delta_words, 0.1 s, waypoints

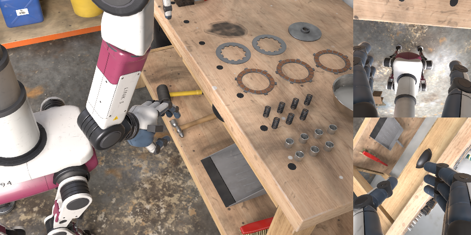R -6 708 632, 54 62 57, 8 -71 70, 44, tips 0 -34 145, 23 28 146, 0 28 146, -23 28 146. L -36 570 986, 0 100 0, 37 0 -93, 126, tips 0 76 145, 23 -74 147, 0 -74 147, -23 -74 147. Camera 844, 2 73 68, 100 -3 0

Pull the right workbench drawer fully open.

R right 7 down 10 away 11 tipaway 4 cw 3 tipright 2 close 2t500503501i500501500m500501500r500501500 L right 0
